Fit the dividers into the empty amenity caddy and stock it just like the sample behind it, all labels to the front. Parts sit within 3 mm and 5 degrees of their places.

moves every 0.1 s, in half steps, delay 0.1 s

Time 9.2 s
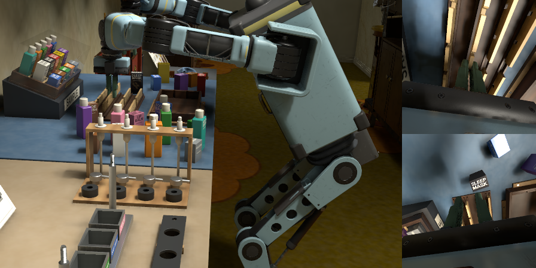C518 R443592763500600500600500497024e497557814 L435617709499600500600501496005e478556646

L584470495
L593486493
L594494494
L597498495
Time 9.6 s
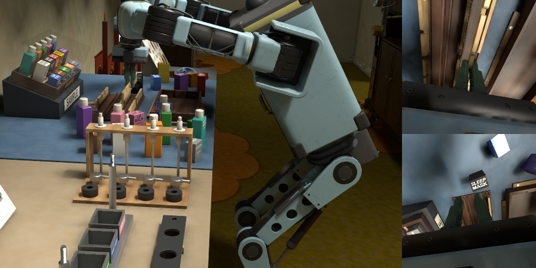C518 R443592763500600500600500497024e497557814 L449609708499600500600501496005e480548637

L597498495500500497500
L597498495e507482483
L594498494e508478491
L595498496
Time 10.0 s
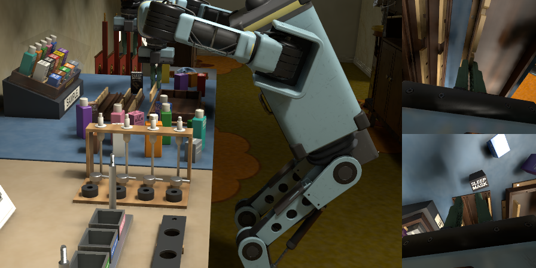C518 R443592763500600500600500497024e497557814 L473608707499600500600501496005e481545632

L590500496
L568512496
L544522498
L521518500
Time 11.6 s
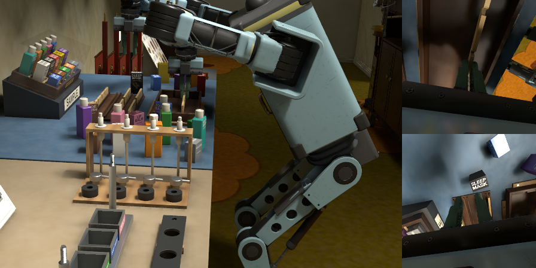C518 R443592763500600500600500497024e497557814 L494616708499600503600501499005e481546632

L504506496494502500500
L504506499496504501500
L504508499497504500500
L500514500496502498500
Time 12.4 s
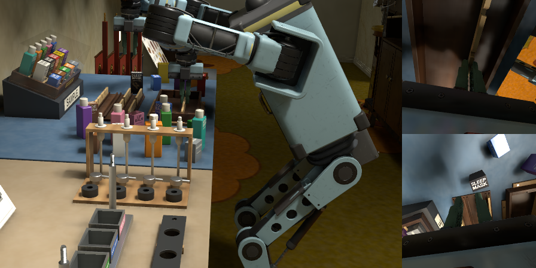C518 R443592763500600500600500497024e497557814 L494620707500600500600500497005e480548635

L499510501
L499518501500500500513
L500514500
hold
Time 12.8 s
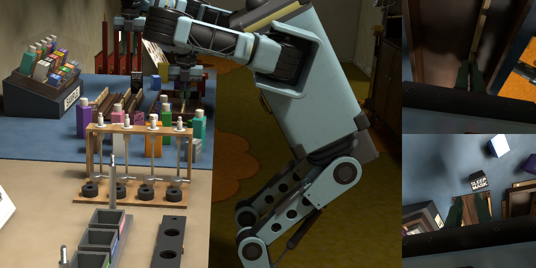C518 R443592763500600500600500497024e497557814 L494623708500600499600500497012e480549635

hold
L500496500
L500476500e504480496
L494456500500500500506e507472493
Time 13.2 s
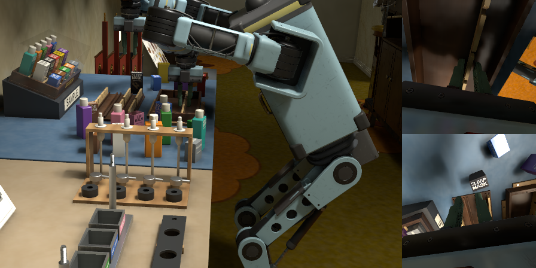C518 R443592763500600500600500497024e497557814 L494622707500600499600500497018e480549635

L470454502e506478489
L440464505e504490489
L416480505e501500492
L403496505
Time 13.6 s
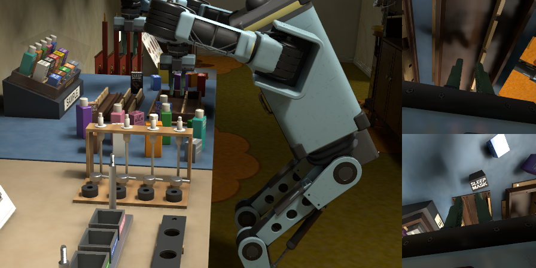C518 R443592763500600500600500497024e497557814 L488614708500600500600500497024e481545633

L400502505
L400502505
L398500505
L399500507501500501500
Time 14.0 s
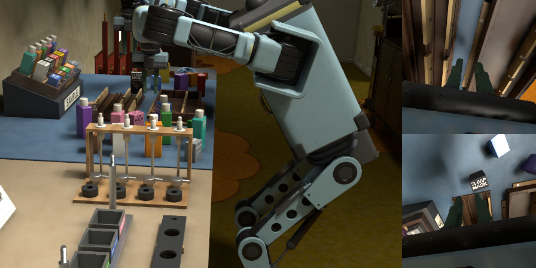C518 R443592763500600500600500497024e497557814 L463613708500600499600500497024e480548634

L399500507
L399502507
L399502507
L405502507
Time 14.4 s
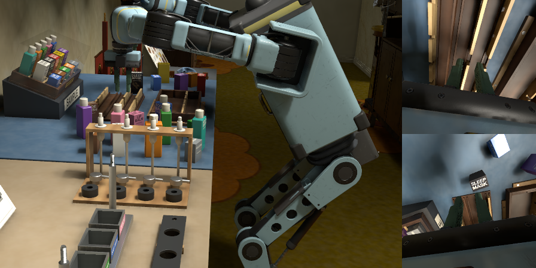C518 R443592763500600500600500497024e497557814 L443613709501600500600499497024e479553642

L420500506
L440500505
L466500504
L489500502
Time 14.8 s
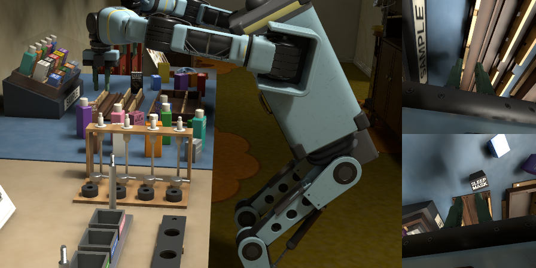C518 R443592763500600500600500497024e497557814 L425613710501600500600499497024e479557655

hold
hold
L497520500
L495540497
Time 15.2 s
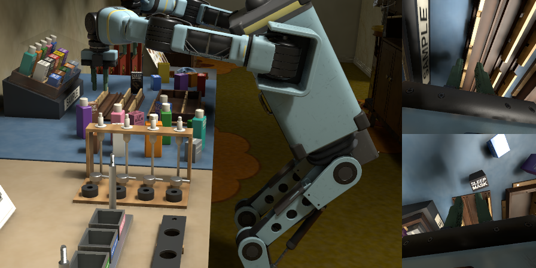C518 R443592763500600500600500497024e497557814 L424614710500600500600500497024e480558657

L496546498
L497536500
L500522500
hold
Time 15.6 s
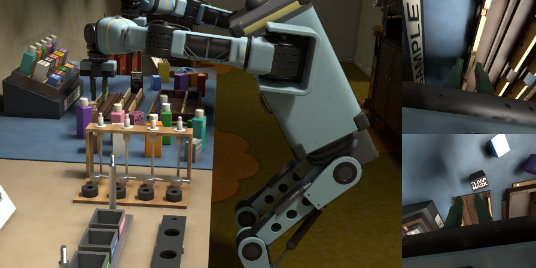C518 R443592763500600500600500497024e497557814 L424622709500600500600500497024e479563657

hold
L500500500500502500476
hold
hold
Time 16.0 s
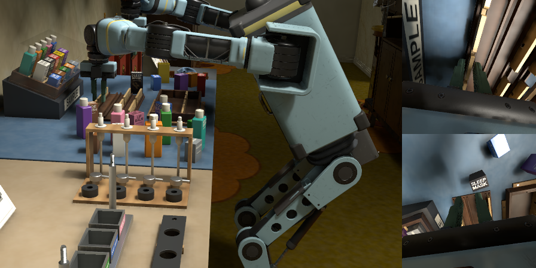C518 R443592763500600500600500497024e497557814 L424623709500600500600500496010e479563657

hold
L500498500
L500486500
L504472499
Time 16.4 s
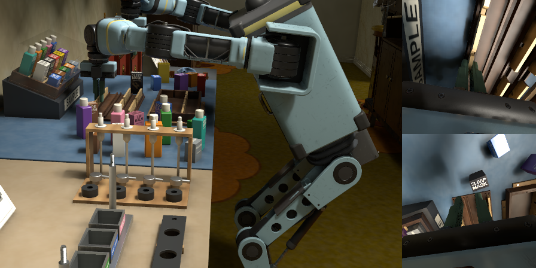C518 R443592763500600500600500497024e497557814 L424622709500600500600500496005e479563657

L527456497
L555444496e498448446
L581450495
L598468493
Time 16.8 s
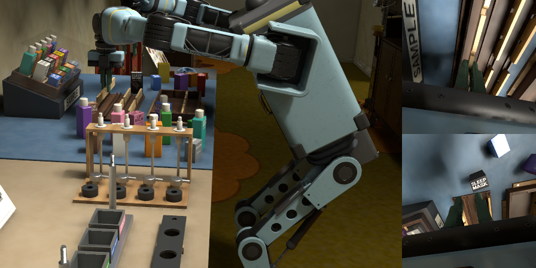C518 R443592763500600500600500497024e497557814 L430614709499600500600501496005e479556650

L604484494
L607492494
L609496494500498497500
L611496493e508476469
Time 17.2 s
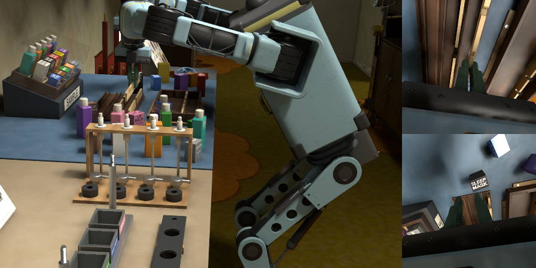C518 R443592763500600500600500497024e497557814 L452609708499600500600501496005e480549637

L608496492e509476476
L604500494e507482486
L581512495e502496493
L554522498e500500500
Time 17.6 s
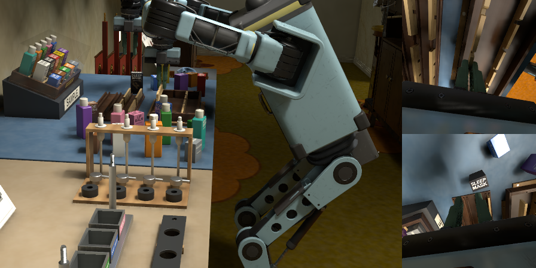C518 R443592763500600500600500497024e497557814 L478609707499600500600501497005e481544631

L528518499e499504501
hold
hold
hold
L498508504504500502500
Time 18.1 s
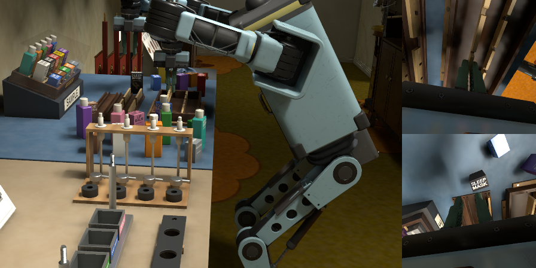C518 R443592763500600500600500497024e497557814 L483611707500600500600500497005e481544631

L498514510507500502500
L497516508506500500500
L498516504
L503512500501498501500
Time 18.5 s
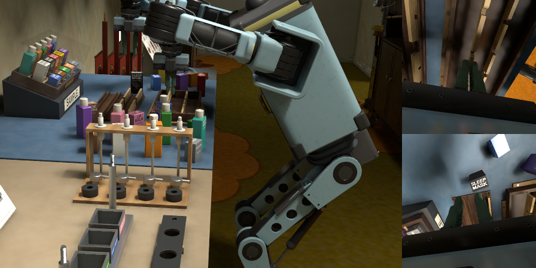C518 R443592763500600500600500497024e497557814 L482613708499600503600501497005e481546631

L506508498501496501500
L504510496500496500500
L502512493497498500500
L502510496496502498500
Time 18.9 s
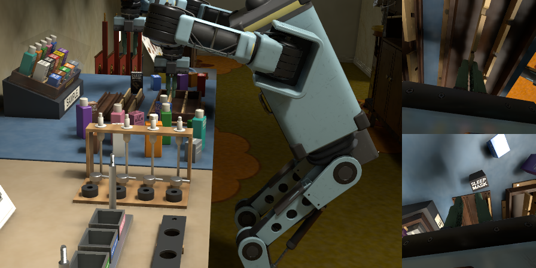C518 R443592763500600500600500497024e497557814 L483616708498600503600502499005e481547631

L504508496
L506506498496504501500
L504506499496504501500
L500512503
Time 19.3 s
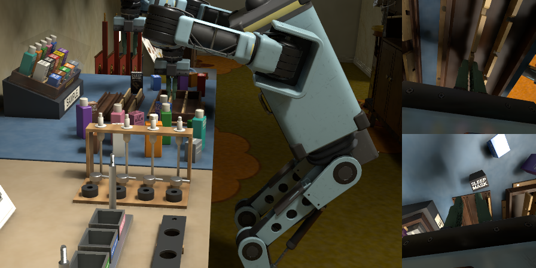C518 R443592763500600500600500497024e497557814 L483618707498600502600502497005e480547631

L497518505499500499500
L497512505
L499504501
hold
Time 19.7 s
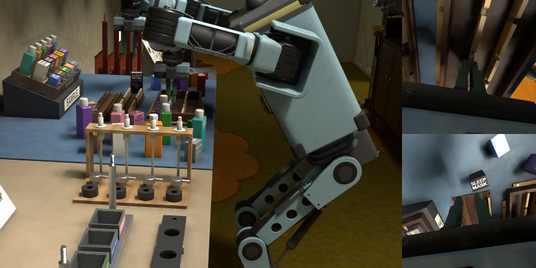C518 R443592763500600500600500497024e497557814 L483620708499600500600501496005e480549633

hold
L500508500
L500518500499500501513
L500514500
L499504501500500500500
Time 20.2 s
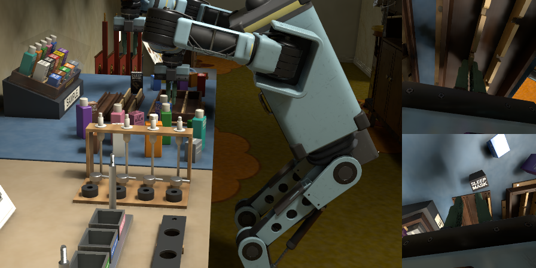C518 R443592763500600500600500497024e497557814 L483622708499600500600501496007e480550634

L500500500
L500496500
L500478500
L496458498500500500506
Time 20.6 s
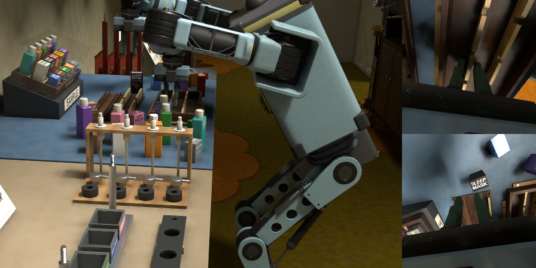C518 R443592763500600500600500497024e497557814 L483623708499600500600501496018e479550634

L474454488
L445462477e507482472
L424480468
L412494463
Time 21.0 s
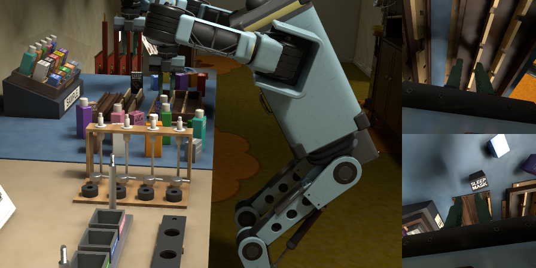C518 R443592763500600500600500497024e497557814 L477614705499600500600501496024e481546630

L407502462500500497500
L407502462
L410500462
L412500463
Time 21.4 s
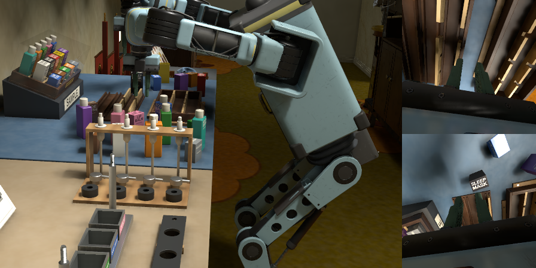C518 R443592763500600500600500497024e497557814 L460613698500600500600500496024e481550625

L427502469
L449500478
L472498490
hold
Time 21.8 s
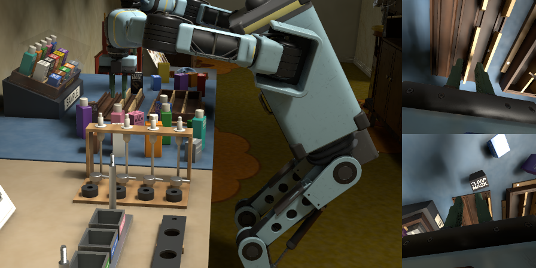C518 R443592763500600500600500497024e497557814 L441613689500600500600500496024e480552624

hold
hold
B499500500
B491499499
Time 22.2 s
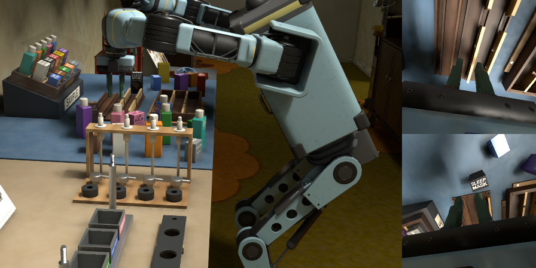C518 R443592763500600500600500497024e497557814 L440613689500600500600500496024e480552624

L500500500 B477498498
Le501494501 B468498497
B471499497
B484500499
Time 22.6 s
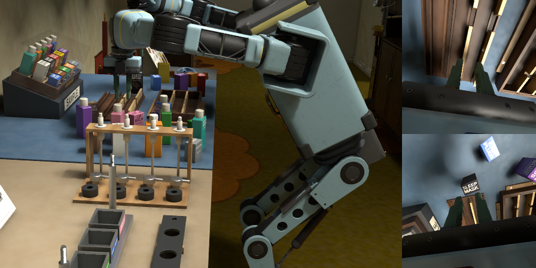C518 R452592764500600500600500496024e506558815 L448614690500600500600500496024e488552625

hold
hold
hold
hold
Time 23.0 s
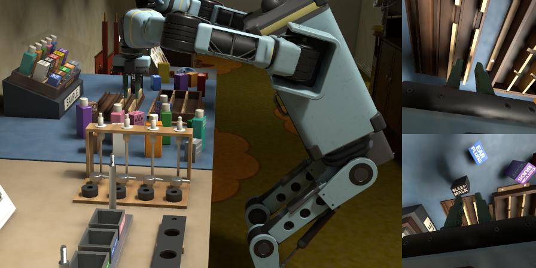C518 R455593764500600500600500496024e510558815 L452614690500600500600500496024e492552625

hold
hold
hold
hold
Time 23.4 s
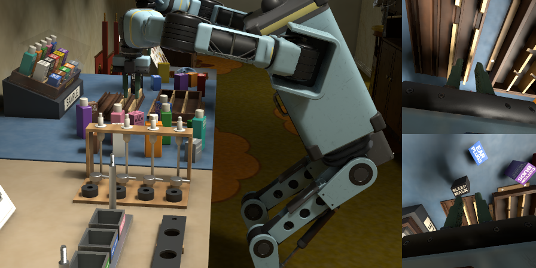C518 R456592764500600500600500496024e510558815 L453613690500600500600500496024e492552625

hold
L503520495
L505540490499500501500
L503544492
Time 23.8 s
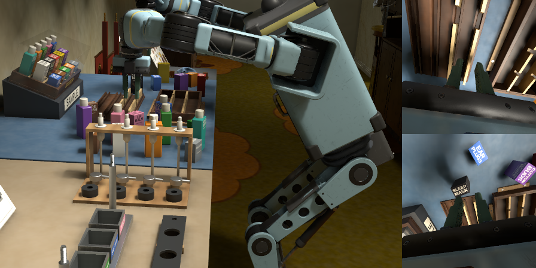C518 R456592764500600500600500496024e510558815 L453613690500600500600500496024e492552625

L503536497500498500476
L503522500
L500508500
hold
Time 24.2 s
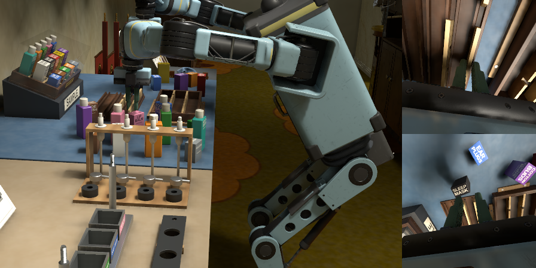C518 R456592764500600500600500496024e510558815 L453623689499600499600500497006e492556624

R500502497 L500498500
R500510482 L500486500
R499522463 L503472500500498500500
R498532443 L511456498500478500500
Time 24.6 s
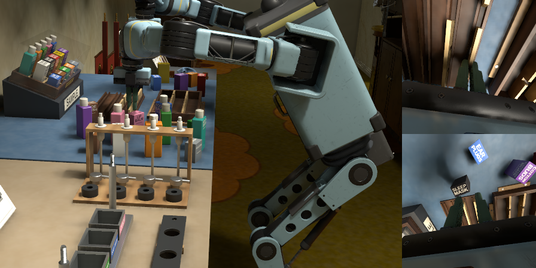C518 R456593763500600500600500496024e509558814 L453622689500600499600500497005e492556624

R497540428 L524448497500456500500
R496544420 L536458495500442500500
R497546418e471514449 L541472495500436500500e511468482
R495546419 L544482496500432500500e511472485
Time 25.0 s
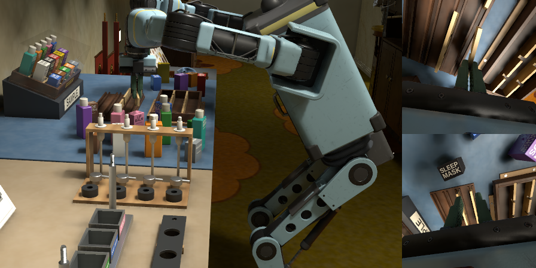C518 R455601748500600500600500496024e503562805 L458612689499600499597501525005e494550621

R496544423499498501500 L549488494500430500500e513474481
R498538438 L550494493500432500500e511480482
R498526456 L549496494500432500500e511480485
R500514476500500500500 L550498496500432497500e512478487
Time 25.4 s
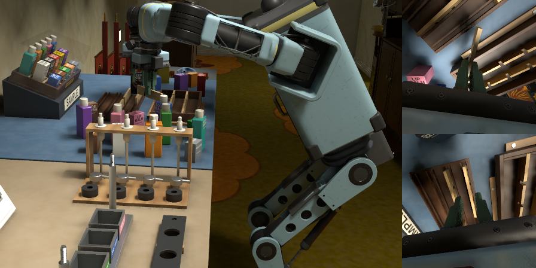C518 R455611732500600500600500496024e498565794 L469609688499600499571501570005e496544617

L550496496501432499500
L551496495500432500500
L551500495500436500500
L549512494499454499500
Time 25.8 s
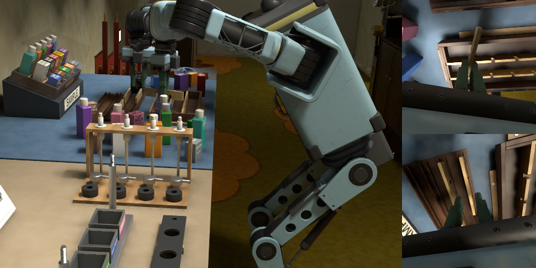C518 R455613729500600500600500496024e497566792 L480608687500600500527500596005e499539614

L541520495499474499500
L524516497
hold
hold
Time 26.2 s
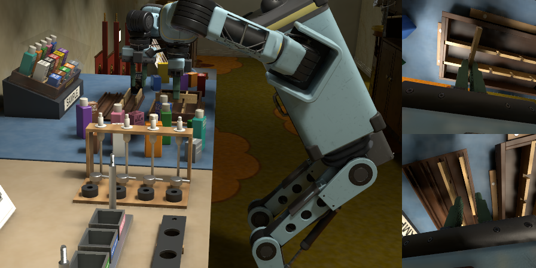C518 R455613729500600500600500496024e497566792 L489611686500600499504501600005e500538613

hold
hold
R500512503 L500512503503498500500
R500524506499502499500 L498524504
R500536506 L497528503
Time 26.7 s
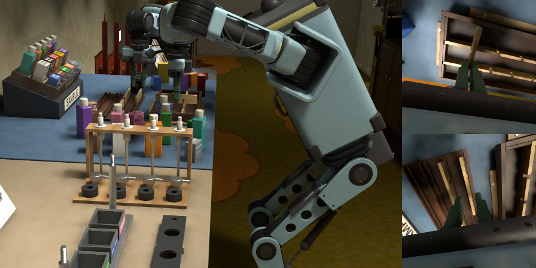C518 R455614729500600500600500496024e497567792 L489612686500600500504500600005e500539613

R500540503497502500500 L500526503
R500534500 L501526501
R500524500 L501524499
R500512500 L501516499
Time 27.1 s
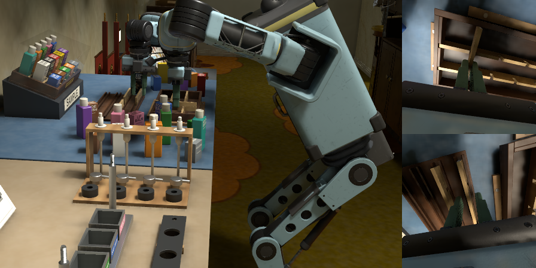C518 R455621730501600498600499495024e498571793 L488618687500600501503499600005e498542614

L500506500
hold
hold
L500508500e500496503
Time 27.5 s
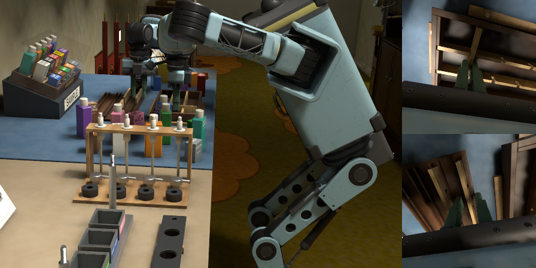C518 R455623730501600498600499495024e498572793 L488621687500600501503499600005e498543614

R500500500500500500476 L500516500500500500513
R500502500 L500512500
hold
hold
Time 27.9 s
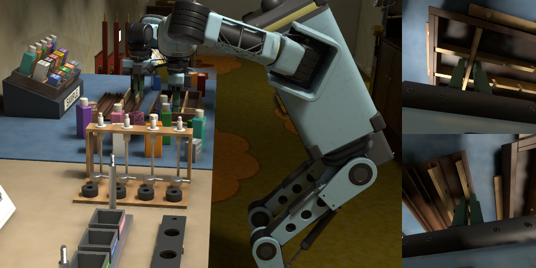C518 R455623730501600498600499495006e498572793 L488623687500600501503499600018e498543614

R500498500 L500496500
R500488500 L500478500
R501472499500504500500 L496458501500496500506
R513456499500522500500 L476454503500480500500
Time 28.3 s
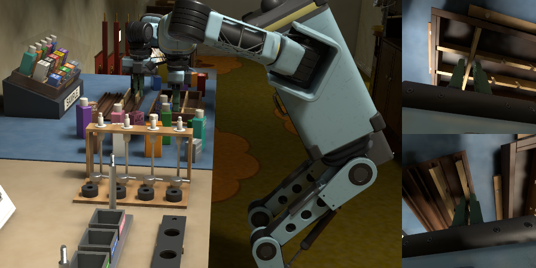C518 R455621730501600498600499495005e498572793 L488619687500600501503499600019e498542614

R524448500500544500500e502470509 L454462503500460500500
R535456501501558499500e506472516 L443480505499446499500
R541470501501564499500e507482517 L442496506499438499500
R545482500500568500500 L440500505500434500500
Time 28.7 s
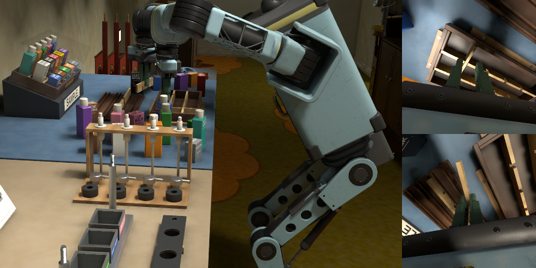C518 R461611730501600499592499461005e499566795 L478613687501600500471500596024e499539615

R550490499500568500500 L440500505499434501500
R551496500500568500500 L443502505499434501500
R550498499500568500500 L442500506500434500500e494496529
R551498500499570499500 L440500505500434500500
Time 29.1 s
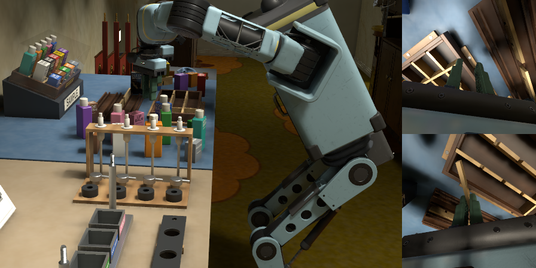C518 R471609729500600500560500420005e500565799 L465613688501600500428500569024e497539620

R551498500500570500500e509490519 L440500505499434501500
R552498499500568500500 L440502505499434501500
R552500499500564500500 L440500505500436503500
R550512499500546500500 L443500505500450500500
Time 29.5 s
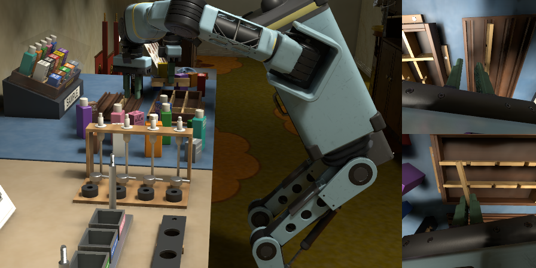C518 R483609729500600500512500401005e502564802 L452613689500600500403500524024e495540628

R543520500499524499500 L449502505500470500500
R524516500499510499500 L469502504500486503500
hold
L500498500500500500500
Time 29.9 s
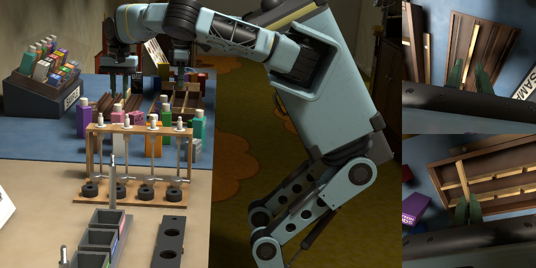C518 R490612729500600500495500400005e503565804 L443613690500600500400500504024e493543634

hold
hold
R497512503 L500512500
R496524504 L501524499501500501500
